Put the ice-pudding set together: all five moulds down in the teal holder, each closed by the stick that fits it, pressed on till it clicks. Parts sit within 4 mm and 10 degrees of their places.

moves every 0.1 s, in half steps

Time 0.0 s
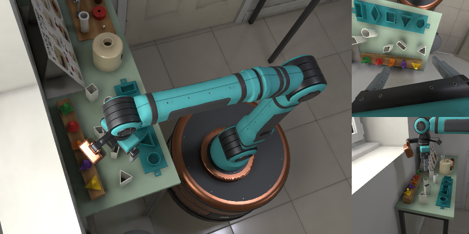C566 R503797343500600500570500429110

R502498500500500500460
R502504513500502502460
R498516534499504504460
R493530562497512508473
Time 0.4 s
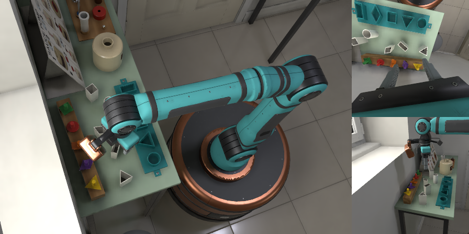C566 R502799347499600500569501427054

R488544587492522513500
R484554601491530519500
R484558609490534521500
R482558609490534523500
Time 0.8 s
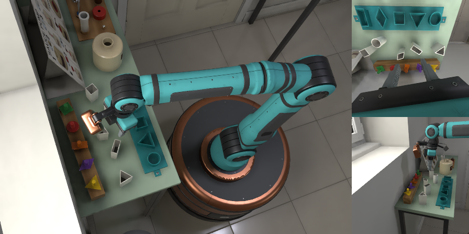C566 R500809364488599495554502416054

R482558609490534523500
R482558609490534523500
R483560607490534523500
R482564602492534521500
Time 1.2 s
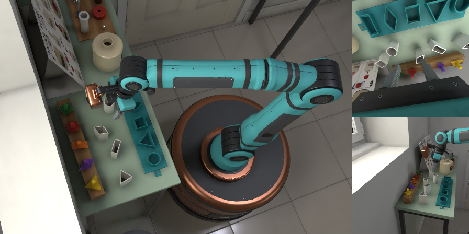C566 R496820383474596492535501407054

R481566594492532521500
R483562574493528517500
R487552550496520513500
R493534525498512510500
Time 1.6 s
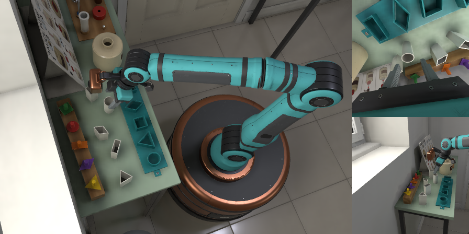C566 R493831396464593492520500402054

R498518510
hold
R502498500
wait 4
R504496501
hold
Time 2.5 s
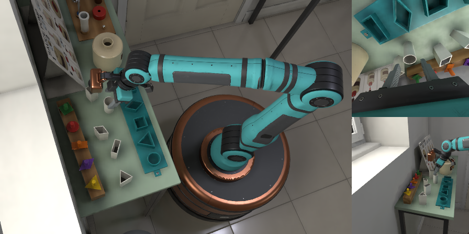C566 R493832396462592493519500402054

hold
hold
R498512498
R496528497
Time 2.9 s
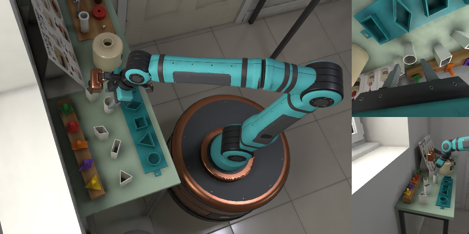C566 R493832396462592493519500402054

R494542497
R494546499500502500500
R494540499
R496534499
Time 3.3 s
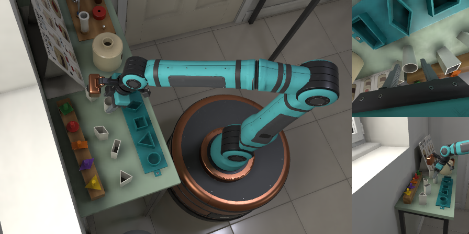C566 R491841396462592493518500402054

R498520500
hold
hold
hold
R502496498500500500476
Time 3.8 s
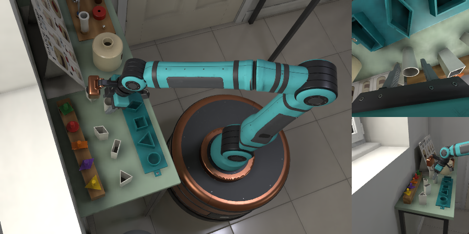C566 R490843396462592493518500402054

hold
R502498500
hold
R504494501
R507474495500500500492
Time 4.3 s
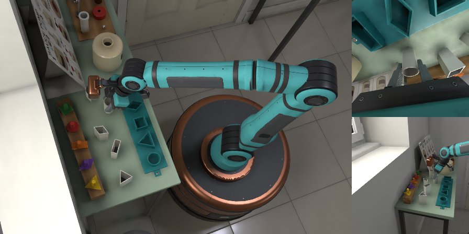C566 R491843396462592493518500402037

R515450484
R538432460
R561432434
R581446413498498500500
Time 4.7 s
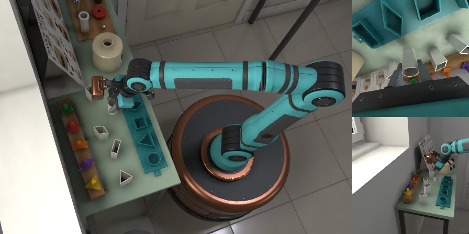C566 R494835392462592494518500402037

R586466404
R589482400
R591490399
R593496399
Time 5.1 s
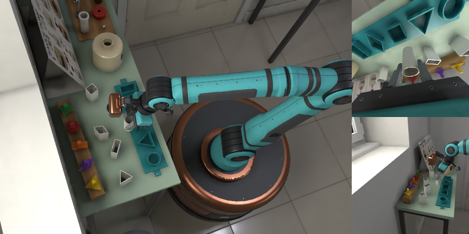C566 R511829372462592493518500402037

R591498399
R589502402
R582504407
R566512427
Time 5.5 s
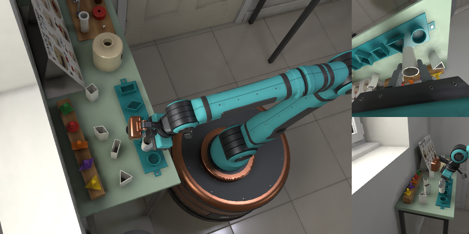C566 R527829355462592493518500402037

R546514449
R525512474
hold
hold
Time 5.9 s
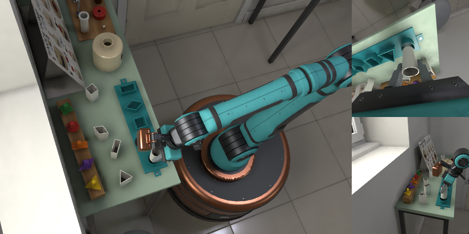C566 R533831348463592493519500402037

hold
hold
hold
R502514502
R502530502
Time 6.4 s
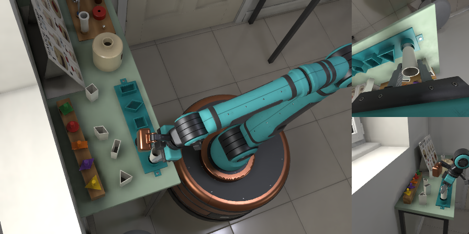C566 R533833348463593492519499402037

R502542502
R502542500
R502532500
R502522500
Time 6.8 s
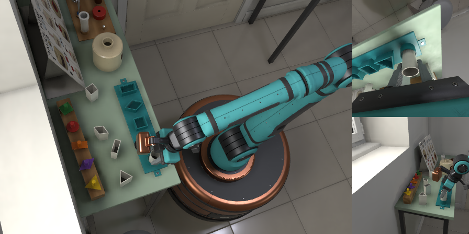C566 R533840348463592492519500402037

R502512502
hold
hold
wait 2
R500498500500500500521
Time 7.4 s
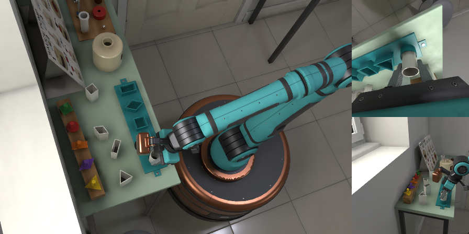C566 R533841348463592492519499402037

hold
hold
hold
R502494502
R502476502
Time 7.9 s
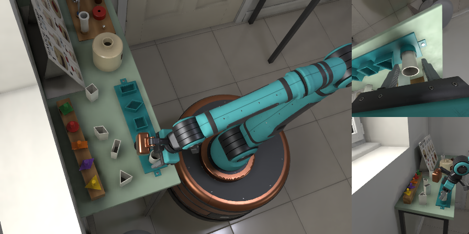C566 R533841348463593492519500402058

R500456500
R495444495
R486448489500498500500
R462464473500488500500
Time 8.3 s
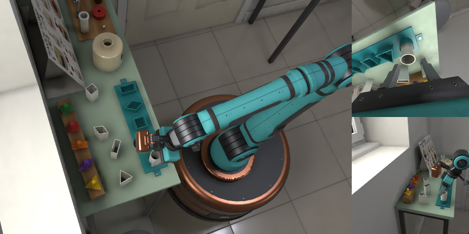C566 R531832347463592492519500402058

R442482459500478500500
R428496448500468500500
R426498446500464500500
R428498446500462500500
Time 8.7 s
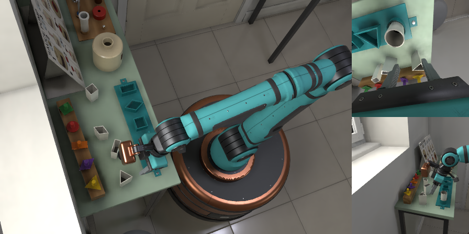C566 R519831337465593486538500408058

R432500449500464500500
R444502459500470500500
R461504471500478502500
R480504484500488502500
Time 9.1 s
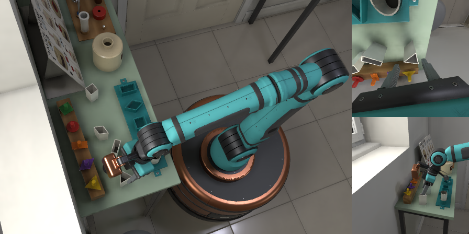C566 R509832330468593480554500416058

hold
hold
hold
R500512500
R496528497
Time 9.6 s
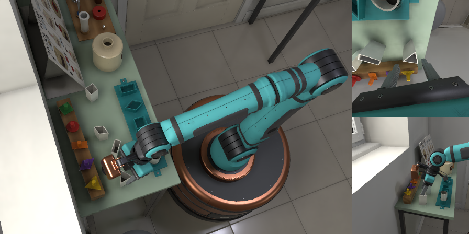C566 R508832330468593480555500416058

R495544495
R495546495498498500500
R494542497
R496532497
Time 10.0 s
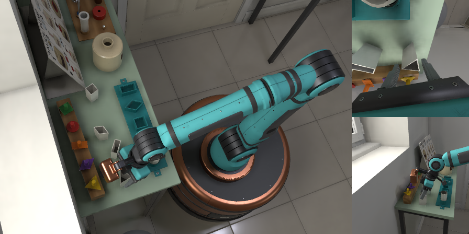C566 R507841329469593479555500417058

R498520498
hold
R502500500
hold
hold
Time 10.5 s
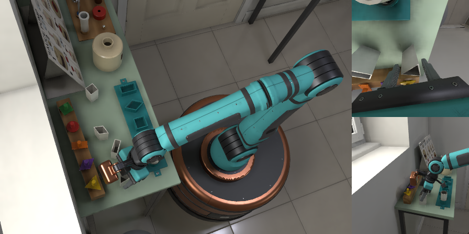C566 R506844329469593479555500417058

R502498500500500500476
hold
hold
hold
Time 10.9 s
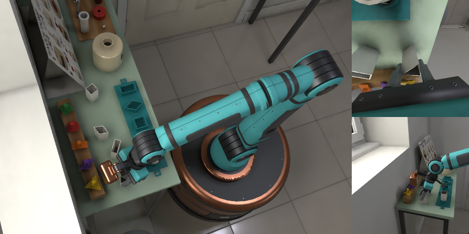C566 R507844329469593479555500417041

R502484502500502500500
R501460504500502500492
R506428511502510500500
R512402524502524500500
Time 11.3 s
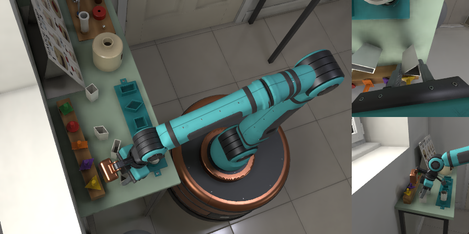C566 R507838329468593480554500416041

R522392545500536500500
R535400567500542500500
R545422587500544500500
R555446601502544500500
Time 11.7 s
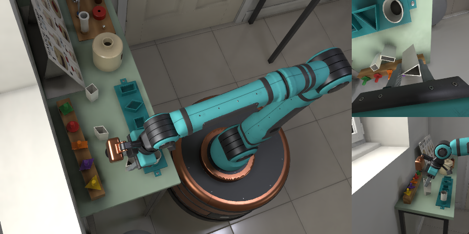C566 R511822337465593486535499406041

R559474612502544500500
R561498615502544500500
R556530606502544500500
R547558588502544500500
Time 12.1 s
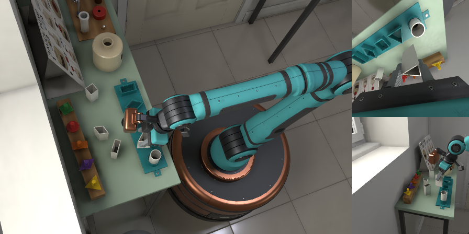C566 R522819359462592497505499400041

R534574561502538498500
R518570536502530498500
R507550516500518498500
hold
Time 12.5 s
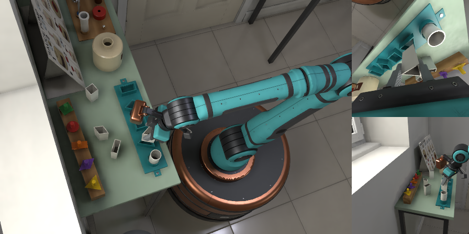C566 R526831367463593506485500401041

R502508502500502500500
hold
hold
hold
hold
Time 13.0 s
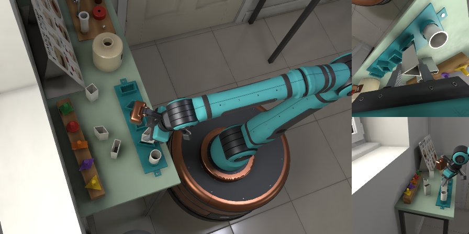C566 R526832367463593506484500401041

R502512502500500502500
R502528502498500502500
R502540502
R500540500
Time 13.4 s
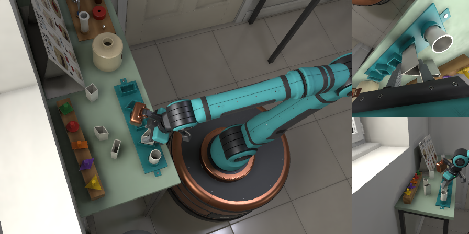C566 R526837367462593505484499401041

R500534500
R502524500
R502512502
hold
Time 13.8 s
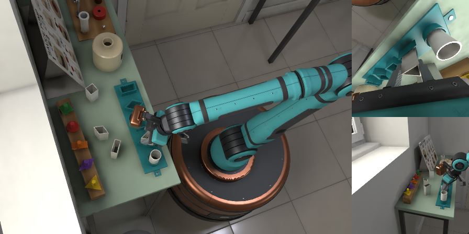C566 R526841367462593505484499401041

hold
hold
R502498500500500500524
hold
hold
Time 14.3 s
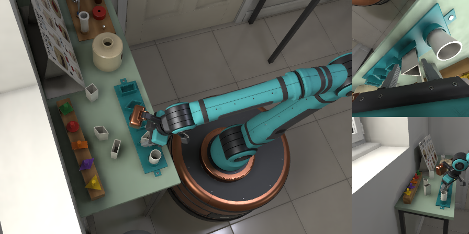C566 R526842367463593505484499401065

hold
R502494502
R502474502
R498450500
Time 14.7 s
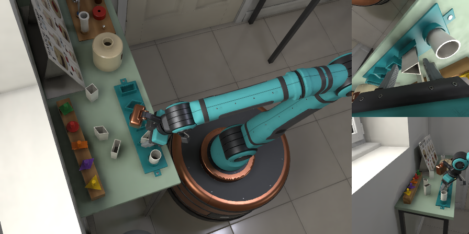C566 R526839367463593505484499401065

R487434494
R470434484500502500500
R441454469500504500500
R412478456500506500500
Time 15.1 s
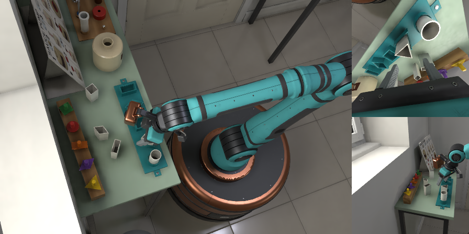C566 R520829364463593506483499401065

R397496449502508500500
R399504451502508500500
R426510462500506500500
R451516477500504500500
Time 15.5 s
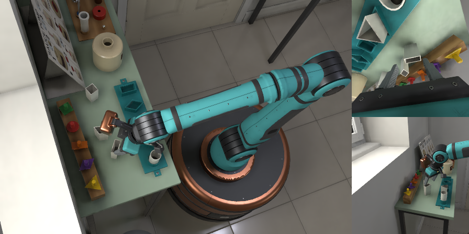C566 R503831356464593508479500402065

R477514492
hold
R500500500
hold
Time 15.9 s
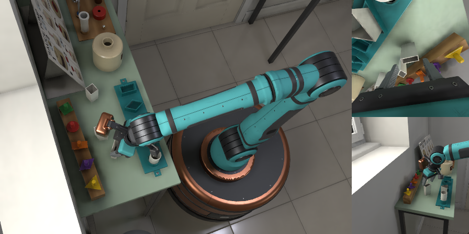C566 R501832355464593509478500402065

hold
R500512500
R496528501
R494542501
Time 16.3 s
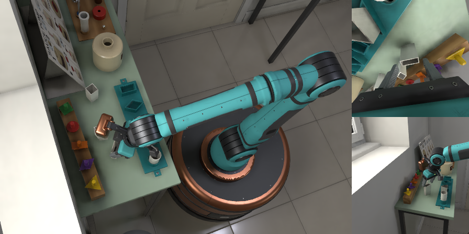C566 R500835355463593509478500402065

R491546503
R493542503
R495534503
R498520502498500502500
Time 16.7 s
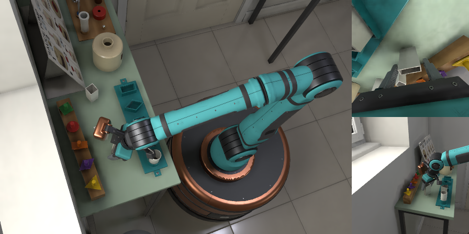C566 R499843355463593509478500402065

hold
hold
hold
R502496500500500500476
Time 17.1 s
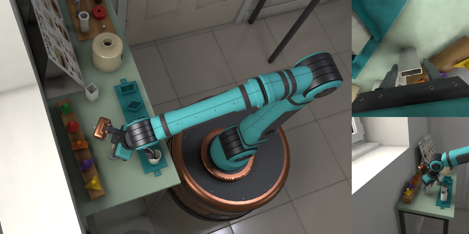C566 R499844355463593508478499402063

hold
hold
R502498500
R502494500
R503476505500502500491
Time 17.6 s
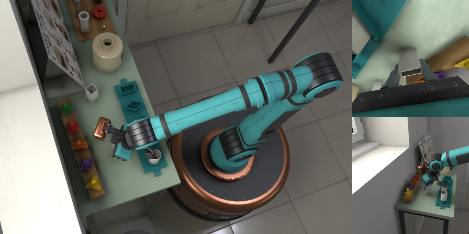C566 R499843355463593508478500402048

R503454515500506500500
R507440538500516500500
R511440561502528500500
R514452580502536500500
